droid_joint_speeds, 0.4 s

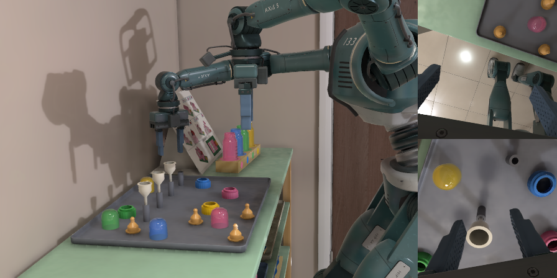R joints 86 14 -95 44 -88 83 -96, 622 -151 137, 0 0 -100, -81 -59 0, 54. L joints -30 123 39 121 116 -79 48, 367 274 293, 0 0 -100, 0 -100 0, 110. Torso joints 388. Base. Camera 314 1415 468, 12 -98 -19, -99 -11 -3

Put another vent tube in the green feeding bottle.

[-0.01, -0.04, 0.00, -0.04, 0.00, -0.01, 0.00, 0.51, 0.00, -0.01, 0.00, 0.00, 0.00, 0.00, 0.00, 0.00, 0.000, 0.000, 0.001, -0.001]
